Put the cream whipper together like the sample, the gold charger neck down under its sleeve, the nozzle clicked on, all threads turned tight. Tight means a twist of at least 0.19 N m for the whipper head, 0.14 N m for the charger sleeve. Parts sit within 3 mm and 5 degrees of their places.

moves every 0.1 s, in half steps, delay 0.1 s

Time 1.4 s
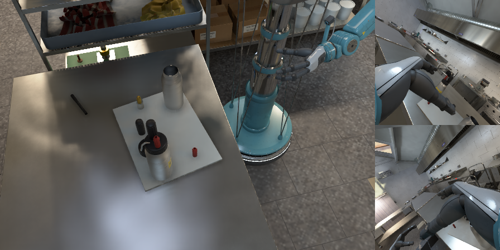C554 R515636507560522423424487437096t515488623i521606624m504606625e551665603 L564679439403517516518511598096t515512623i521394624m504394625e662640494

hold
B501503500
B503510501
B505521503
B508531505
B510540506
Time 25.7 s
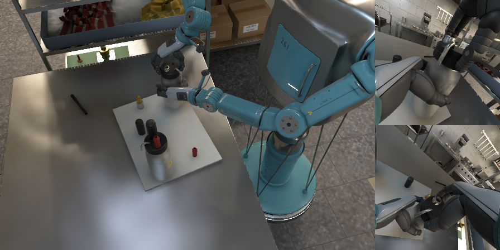C554 R476714471500600500400500494064t515507624i524586626m506586625e498638541 L476736474475543587596499528074t515494624i522399626m505410626e572704402

R500506500500566498500
R498506500500594498500
R498506500502606498500e475514409
R500506500502608500500
R502506502502608500500e489502424
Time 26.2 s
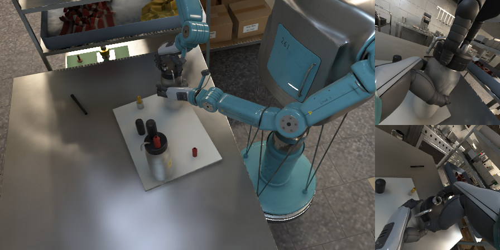C554 R476714471500600500422500562064t514506624i524585625m506586625e492640525 L476736474475543587596499528074t515494624i522399626m505410626e572704402

R502506502500608498500e495484430
R500504500500608500500
R500504500500608500500e500496456 Lt498482499i499504501
R500504500500610498500
R500504500500610498500
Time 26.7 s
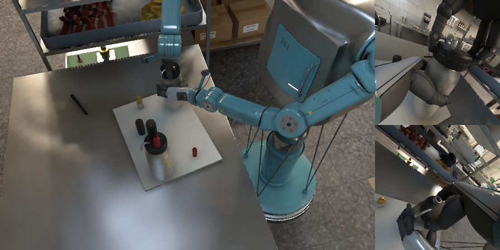C554 R476714471500600500509500600064t515507624i524585625m506586625e491639509 L476736474475543587596499528074t515494624i521399626m505410626e572704402

R500504500500608500500
R500504500500608500500e499514514
R500504500500608500500
R498504500500608498500
R498502500500608498500
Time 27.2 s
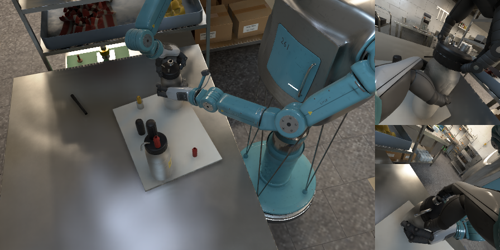C554 R476714471500600500589500546064t515507624i524585625m506586625e490643511 L476736474475543587596500528074t516494624i521399626m505410626e572704402

R500502500500608500500
R500504500500608500500
R498502500498608500500
R498502500498608500500
R500502500500604500500
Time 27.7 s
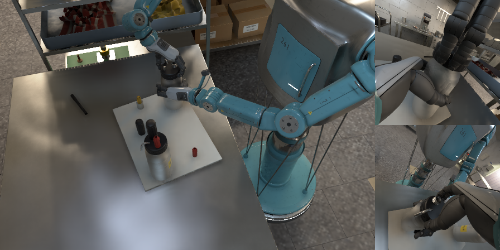C554 R476714471500600500587501450064t515507624i524585625m506586625e493645530 L476736474475543587596500528074t516493624i521399626m505410626e572704402

R500502500498586498500
R500502500498564498500
R500502500498534500500
R500502500500512500500
hold
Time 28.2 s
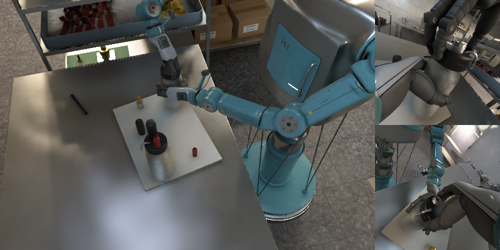C554 R476714471500600500544500410064t515507624i524585625m506586625e500644546 L476736474475543587596500528074t516494624i521399626m505410626e572704402

hold
Rt502515499i499492500m500493499 Lt498479499i500506502m500510500
R500500500t501505500i500497500m500498500 Lt499470496i500512503m500513499
Rt500499500i500501500m500501500 Lt499469496i500513503
Rt500499500i500501500 Li500515503
Rt500499500i500502500m500502500 Lt499467496i500514503
Rt500498500i500503500m500503500
Rt500495500i500507500m500506500
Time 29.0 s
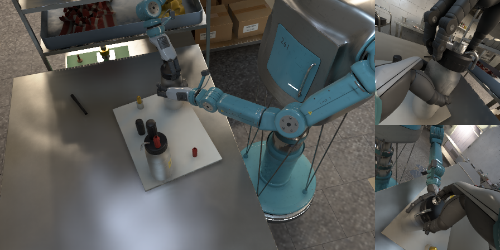C554 R476714471500600500544500410069t515504624i524587625m506588625e500644547 L476736473475543587596499528073t516494625i521402626m505411626e572704402

R498498500t500495500
R498482500t500498500i500503500
R500464500500498500500
R500456502500486500500m501500500
R500458502500468500500
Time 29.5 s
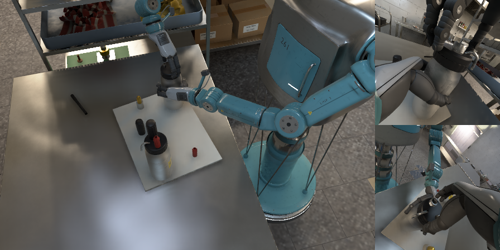C554 R476709471500600500545500411079t515500624i524593625m506593625e500643547 L476736473475543587596499528073t516494625i521401626m505411626e572704402

R498474500500436500500
R498492500500406500500
R500500498500392500500
R500502498500388500500e470494399
R500502500500388500500
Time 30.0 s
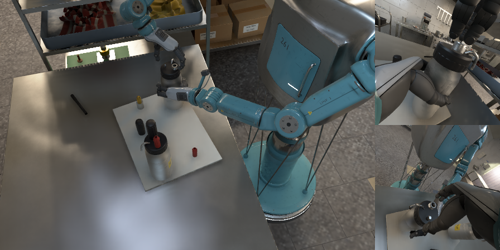C554 R476704471500600499594500465078t515500624i524593625m507593625e494642533 L476736473475543587596499528073t516494625i521401626m505411626e572704402

R500500500502388500500 Lt499467495i500510502
R500502500502388500500
R498502500500388502500e498476442
R498500500500388502500e502464454
R500500500502390502500e503454466
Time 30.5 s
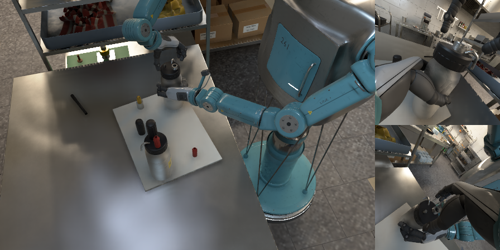C554 R476704471500600499577500564078t515500624i524593625m507593625e491639512 L476736474475543587596499528073t516494625i521402626m505411626e572703402

R500502502502390500500
R498500502500390500500
R498500502500390500500e505472516
R500500500500390500500
R500500500500390500500
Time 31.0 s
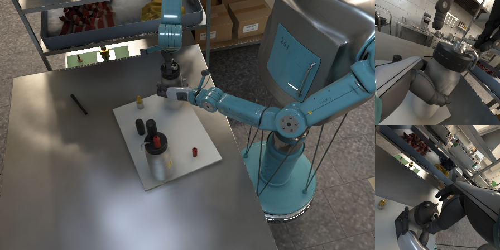C554 R476704471500600500484500599078t515500624i524593625m507593625e492630510 L476736474475543587596499528073t516494625i521402626m505411626e572704402

R498500500500390498500
R498500500500390498500
R500500500500390500500
R500502500498388500500e522518605
R500500500498388500500e530540619 Le502502500
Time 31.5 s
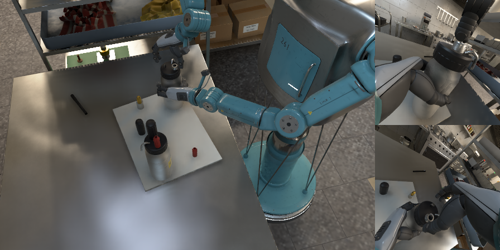C554 R476704471500600500407500536078t515500624i524593625m507593625e495626525 L476736474475543587596499528073t516494625i521402626m505411626e572704402

R498500500500390500500e540550622
R498502500500396500500
R498520502498422500500
R496536502498454500500e519536539
R496544502500480500500e505536514 Le502502502
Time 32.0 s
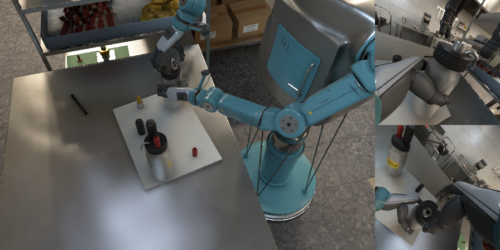C554 R476707471500600500413500452078t515500624i524593625m507593625e504636552 L476736474475543587596499528073t516493625i521401626m505411626e572704402

R498540500500494500500
R500524500
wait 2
R498500500
Rt500503500i500497500m500497500
Rt500506500i500494500m500495500
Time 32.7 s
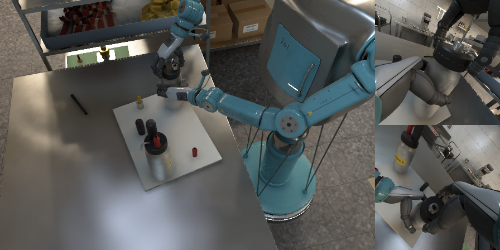C554 R476714471500600500415500447078t515500624i524593625m507593625e504641553 L476736474475543587596499528073t516493625i522401626m505411626e572704402

Rm500495500
Rt500505500i500494500m500495500
Rt500501500i500494500m500495500
Ri500499500m500499500
Rt500510500i499496500m500497499
Rt501520499i499492500m500493499
R500500500500502500500t501527498i499488500m499489499
R498502500498516500500i499487500m499489499
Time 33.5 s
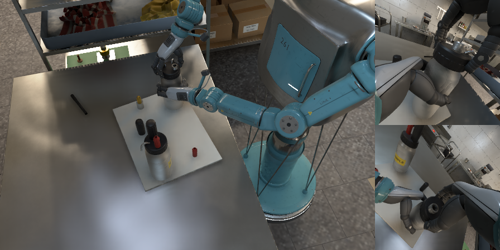C554 R476714471500600500415500447066t515506624i524587625m507587625e504641553 L476736474475543587596499528073t516493625i521401626m505411626e572704402

R498504500498534500500t502526497i499486499m499487498
R498504502500566500500
R498504502502594498500m500488498
R498504500502606498500
R500504500500608500500e460504398
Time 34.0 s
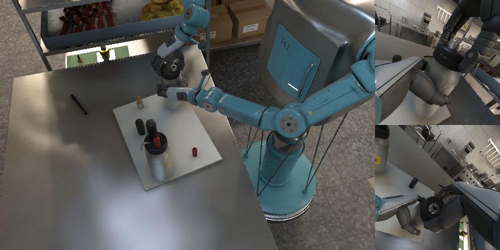C554 R476714471500600499401500490064t515507624i524586625m506586625e498642544 L476736474475543587596499528073t516493625i522401626m505410626e572704402

R500502502500610500500 Le502500500
R500502502502610498500e477504409
R502504500502610498500e485486411 Le502498502
R502502500502608498500e493470422
R500502500500608498500e498468434
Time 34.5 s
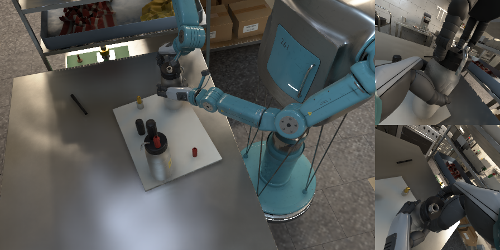C554 R476714471500600499439500579064t515507624i525586625m506586625e491642519 L476736474475543587596499528073t516493625i522401626m505410626e572704402

R500502500500608500500
R500502500500608500500
R502502500500608500500e498522488
R502502500500608500500
R500502500498606500500
